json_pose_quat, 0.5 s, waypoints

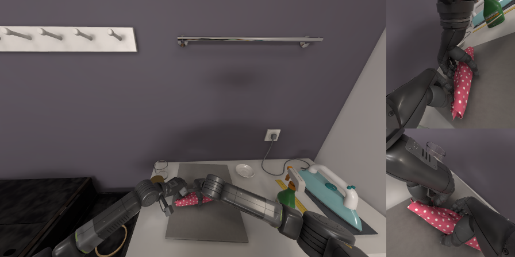R 507 -1 241, 0 7 -100, 97 24 1, 64, tips 15 7 125, 21 87 126, 4 86 126, -13 86 122, -27 86 109. L 510 67 246, 22 -21 -95, -69 66 -31, 0, tips 15 -40 125, 16 -53 126, 7 -45 63, -10 -43 56, -22 -42 51. Base. Camera 94 5 821, 89 4 -45, 4 -100 0
{"right": {"position": [0.507, -0.001, 0.241], "rotation": [0.021, -0.615, -0.788, -0.025], "gripper": 0.064, "thumb": [0.015, 0.007, 0.125], "index": [0.021, 0.087, 0.126], "middle": [0.004, 0.086, 0.126], "ring": [-0.013, 0.086, 0.122], "little": [-0.027, 0.086, 0.109]}, "left": {"position": [0.510, 0.067, 0.246], "rotation": [0.061, -0.388, 0.908, -0.143], "gripper": 0.000, "thumb": [0.015, -0.040, 0.125], "index": [0.016, -0.053, 0.126], "middle": [0.007, -0.045, 0.063], "ring": [-0.010, -0.043, 0.056], "little": [-0.022, -0.042, 0.051]}, "base": [0.000, 0.000, 0.000]}

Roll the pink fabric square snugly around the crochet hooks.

{"right": {"position": [0.505, -0.001, 0.240], "rotation": [0.013, -0.615, -0.788, -0.026], "gripper": 0.059, "thumb": [0.015, 0.010, 0.124], "index": [0.021, 0.086, 0.125], "middle": [0.004, 0.084, 0.125], "ring": [-0.013, 0.081, 0.122], "little": [-0.027, 0.083, 0.109]}, "left": {"position": [0.510, 0.067, 0.245], "thumb": [0.017, -0.057, 0.118], "index": [0.019, -0.037, 0.119], "ring": [-0.011, -0.044, 0.055], "little": [-0.021, -0.041, 0.051]}}
